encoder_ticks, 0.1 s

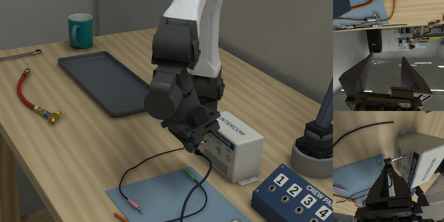R joints 37 9 111 69 70 -51, 237 -135 59, -31 20 -93, -94 4 33, 12. L joints -28 -75 161 28 54 -29, 271 318 126, 93 -17 -32, 26 94 24, 75. Camera 877 617 639, -54 -71 -45, -81 59 4
2465,2146,3307,2831,2840,1470,12,1727,1194,3876,2366,2659,1715,75

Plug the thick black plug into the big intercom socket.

2471,2133,3323,2827,2838,1483,2,1727,1194,3876,2366,2659,1715,75
